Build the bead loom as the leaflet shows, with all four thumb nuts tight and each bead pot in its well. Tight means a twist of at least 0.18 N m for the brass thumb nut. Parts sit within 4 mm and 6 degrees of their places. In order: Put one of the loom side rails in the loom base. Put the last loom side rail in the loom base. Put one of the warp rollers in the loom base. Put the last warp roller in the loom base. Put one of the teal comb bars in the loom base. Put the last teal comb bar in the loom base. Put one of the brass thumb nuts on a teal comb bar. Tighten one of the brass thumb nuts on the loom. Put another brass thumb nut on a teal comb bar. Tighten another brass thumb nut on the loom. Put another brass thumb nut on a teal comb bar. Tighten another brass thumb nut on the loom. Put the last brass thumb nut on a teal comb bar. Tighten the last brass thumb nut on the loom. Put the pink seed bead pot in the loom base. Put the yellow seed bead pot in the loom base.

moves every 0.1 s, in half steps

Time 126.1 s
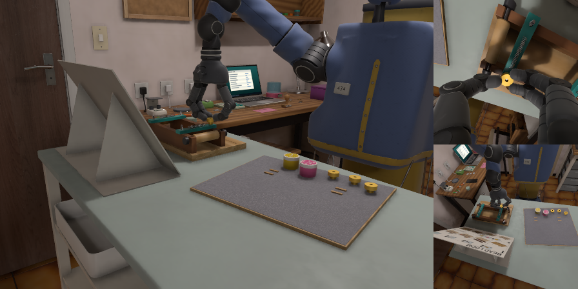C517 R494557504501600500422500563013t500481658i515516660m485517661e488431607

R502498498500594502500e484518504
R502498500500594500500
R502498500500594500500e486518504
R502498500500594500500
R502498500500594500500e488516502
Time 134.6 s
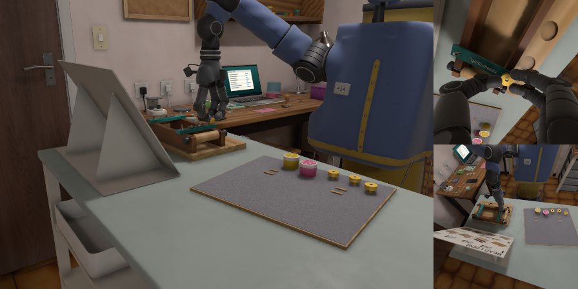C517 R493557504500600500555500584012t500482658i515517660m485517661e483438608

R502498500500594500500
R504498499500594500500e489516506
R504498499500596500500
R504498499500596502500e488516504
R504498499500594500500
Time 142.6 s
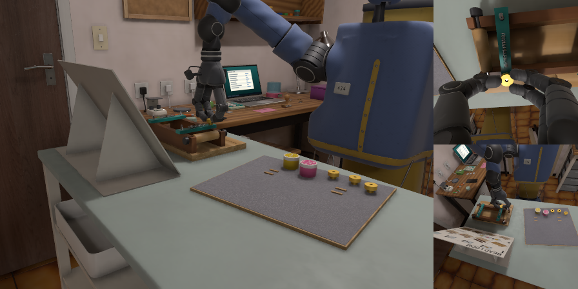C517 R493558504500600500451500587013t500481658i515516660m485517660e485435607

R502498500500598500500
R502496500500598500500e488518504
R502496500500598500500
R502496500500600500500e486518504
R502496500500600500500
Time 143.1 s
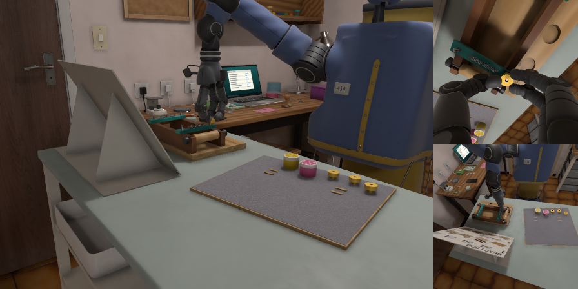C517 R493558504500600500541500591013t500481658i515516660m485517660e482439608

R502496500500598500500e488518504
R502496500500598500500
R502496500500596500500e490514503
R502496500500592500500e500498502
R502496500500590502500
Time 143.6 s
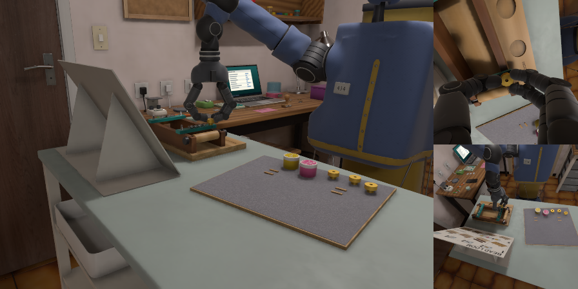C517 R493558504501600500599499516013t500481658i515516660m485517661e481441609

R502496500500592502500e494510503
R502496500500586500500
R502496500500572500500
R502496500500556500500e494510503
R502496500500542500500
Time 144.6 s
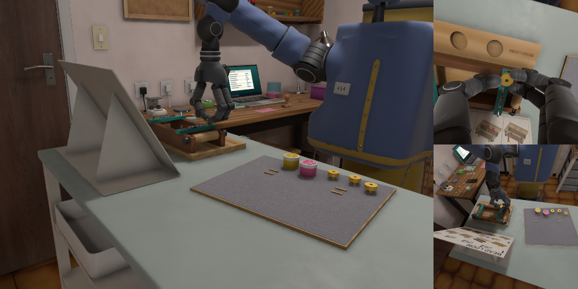C517 R493558504500600500569500428013t500481658i515516660m485517661e479445609

R504496499500520500500
R502496500500512500500
R502496500500510500500
R502496500500512500500
R502496502500512500500t500511494i500490494m500488493
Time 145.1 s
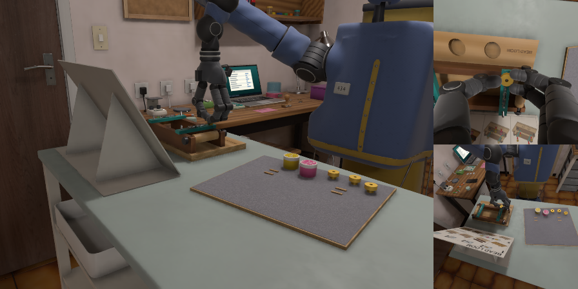C517 R493558504501600500561500420013t500481658i515516661m485518661e478446609

R504496501500512502500
R504496499500512502500
R504496499500512500500
R502496500500514500500
R502496502500514500500
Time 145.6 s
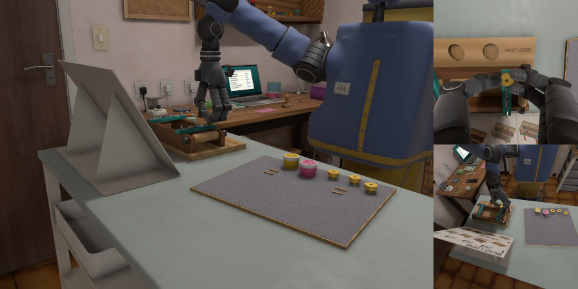C517 R493558504500600500552500415013t500481658i515516661m485518661e478446609

R502498500500496500500
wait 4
Rt500507497i500493496m500492496
R504496499t500502499i500498499m500498499
Rt500499500i500501500m500501500
Rt500497500i500503500m500503500
Rt500496500i500504500m500504500
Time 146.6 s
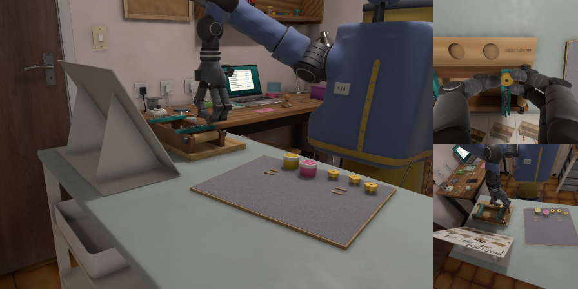C517 R493558504500600500555500416014t500480658i515517661m485518661e478446609

Rt500495500i500505500m500505500
Rt500497500i500505500
Rm500502500
hold
Ri500500499
hold
hold
Rm500500499
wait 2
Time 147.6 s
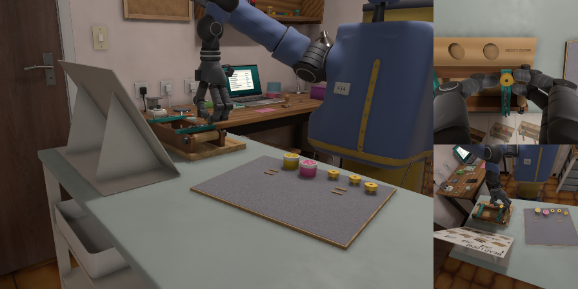C517 R493558504500600500554500416024t500476658i515522660m485523660e478446609

R517470488500488500500
R536450469500474500500
R563468443500454502500e520466441
R585502424500436502500e518474409
R592518415500428500500e518482395
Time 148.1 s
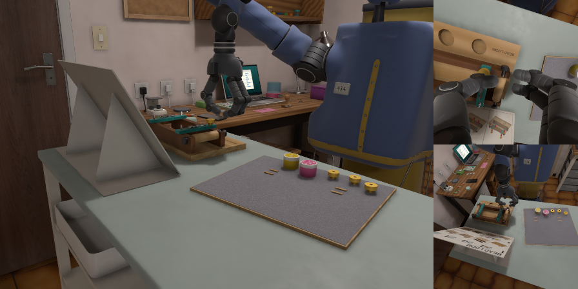C517 R505553493500600500579500438024t500476658i515522660m485523660e482439596

R594520415500428498500e520488394
R594518417500428498500e524490394
R594518417498426500500e528494393
R596518415498426500500e534496393
R595520413498428498500e542496392
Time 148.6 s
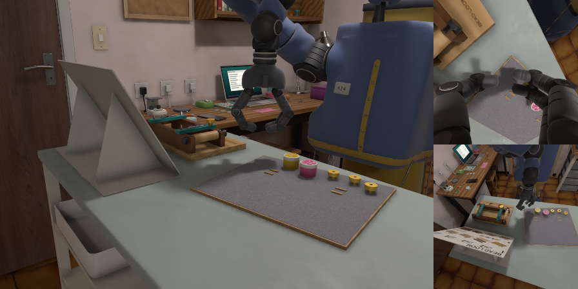C517 R530558471499600501600501502024t500476658i515522660m485523660e491435566

R594520415500428498500
R594518415498428498500
R596518415498426498500e557502400
R592518417498428500500e566498403
R581516427498438500500e560500417
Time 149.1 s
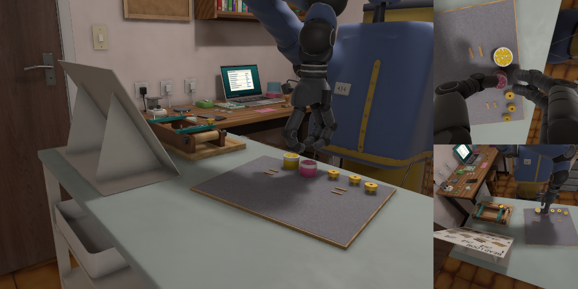C517 R555564448499600501576500565024t500476658i515522660m485523660e508434537

R567512441498450498500e548504435
R545508460498464498500
R529504474498478498500
R514502486498490500500
hold
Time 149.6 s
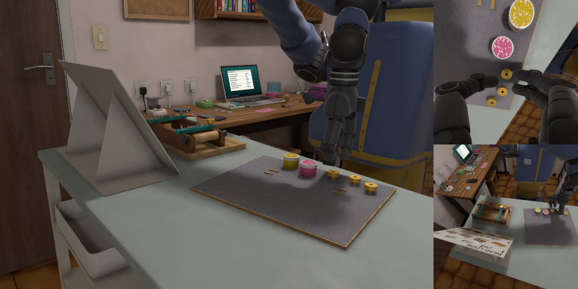C517 R566567438500600501554500584024t500476658i515522660m485523660e517434525

hold
hold
hold
hold
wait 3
R502520502
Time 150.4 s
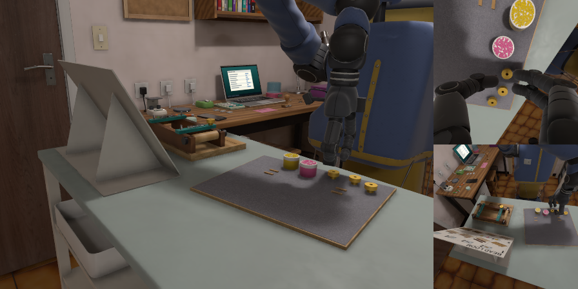C517 R566567437499600500554500584024t500476658i515522660m485523660e517434526

R502538502
R502536500500498498500
R504522499
hold
hold
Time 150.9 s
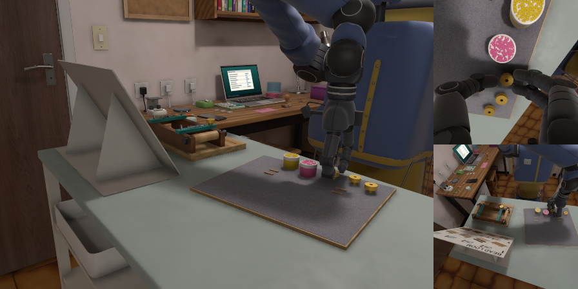C517 R566574438501600500553500585024t500476658i515522660m485523660e515439523

R502498500
Rt500505500i500495500m500495500
hold
hold
Rt500503500i500495500m500495500
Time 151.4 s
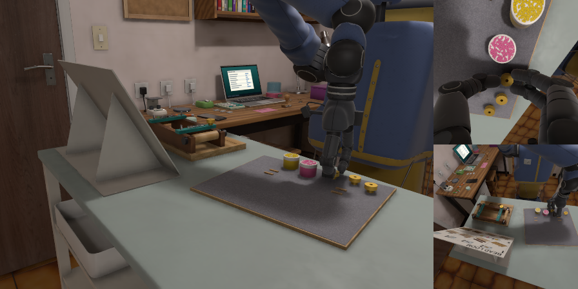C517 R566574438500600500553500585016t500480658i515518660m485519660e515439523

Rt500498500i500500501m500500501
Rt500501498i500498499m500497499
Rt500504497i500497498m500496497
Rt500507497i500494497m500493497
Rt500504499i500497499m500496499
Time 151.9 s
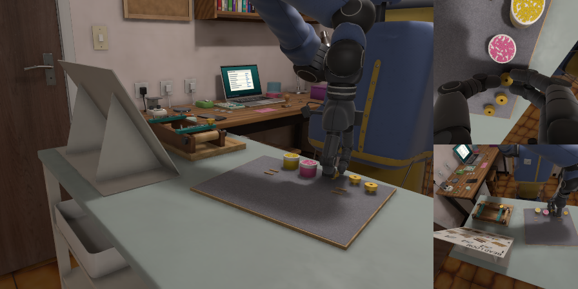C517 R566574438500600500553500585013t500480657i515516659m485517660e515439523

Rt500505498i500496498m500495498
Rt500506497i500495498m500494497
hold
hold
R504474499t500505498i500496498m500495497
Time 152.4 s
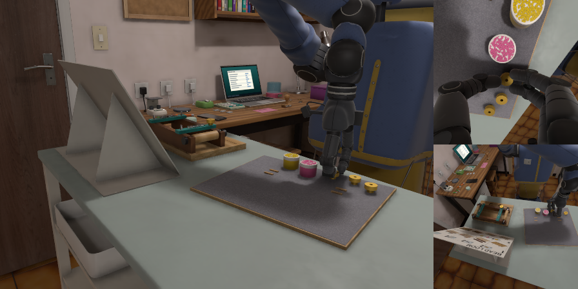C517 R566574438500600500553500585013t500481658i515516660m485517660e515438523

R498448502500498502500e511470521
R476432515500484502500e506454546
R450432533500466500500e493450568
R422448549500448500500
R403472557502436500500t500506497i500495498m500494497
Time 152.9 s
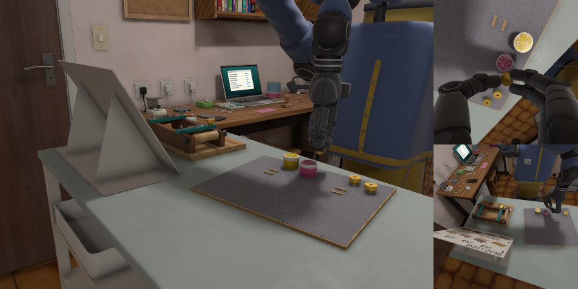C517 R555559444500600499532501595013t500481658i515516660m485517660e514427538

R395486560502432500500
R395486560502432500500t500507497e476474582
R399484560500430502500i500495497e486472578
R399484560500430502500e488476574
R397486562502430502500e487480572
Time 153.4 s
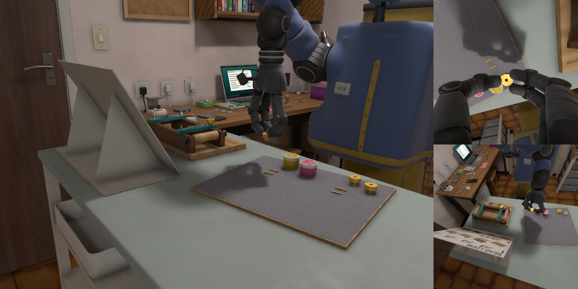C517 R527556460500600499468501595013t500481658i515516660m485517660e508420560

R397484562502432502500e493482568
R397486560500432500500e496482565
R397484560500430502500
R399484562500430502500
R399484562502432502500
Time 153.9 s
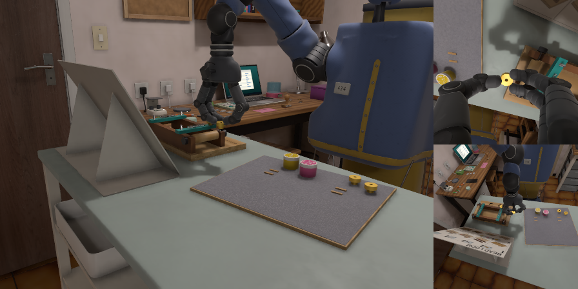C517 R501553476500600499421501561013t500481658i515516660m485517660e507415579

R399486558500434502500e475514552
R408488552500438502500e449538557
R427496544502450502500e445544546
R450502531502464502500e457538528
R472504516502478502500e470530514
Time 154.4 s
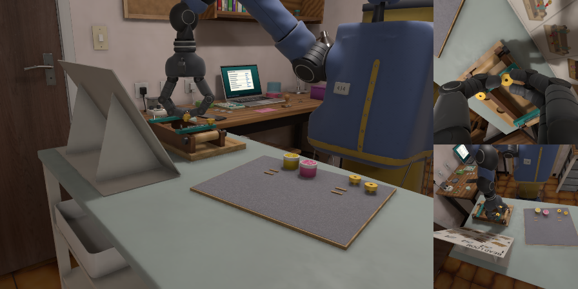C517 R475552490501600500400501508013t500481658i515516660m485517660e497422593

R487502506500490502500e479522507
R498500500500496502500t500505497i500496498m500495498e488512500
Rt500504497i500497498m500496498e494506497
hold
Rt500504498
